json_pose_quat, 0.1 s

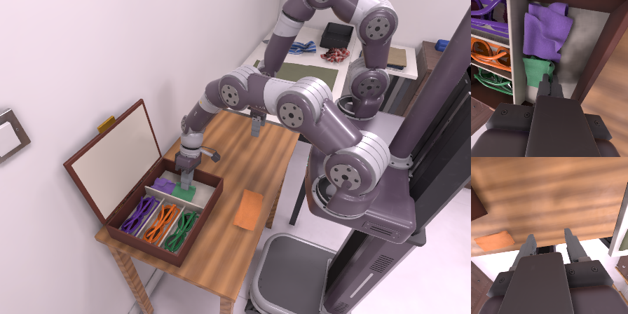R 355 -141 154, 1 0 -100, 0 -100 0, 59. L 519 122 35, 0 34 -94, 0 -94 -34, 6. Base. Camera 160 667 813, 23 -67 -70, -93 -37 5
{"right": {"position": [0.355, -0.141, 0.154], "rotation": [0.001, -1.000, 0.001, -0.003], "gripper": 0.059}, "left": {"position": [0.519, 0.122, 0.035], "rotation": [0.174, -0.985, -0.002, -0.002], "gripper": 0.006}, "base": [0.000, 0.000, 0.000]}

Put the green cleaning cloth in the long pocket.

{"left": {"position": [0.519, 0.119, 0.033], "gripper": 0.005}}
